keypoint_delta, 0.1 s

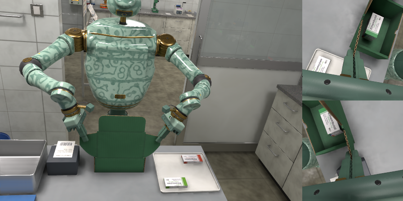R -201 642 862, 39 92 -2, -2 -1 -100, 2. L 98 644 901, -53 83 -18, -31 1 95, 2. Base. Camera 822, 5 46 89, 99 -10 0

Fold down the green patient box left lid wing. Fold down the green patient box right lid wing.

R502500515501501482495501491 L491500519508500475510500485 B500500500
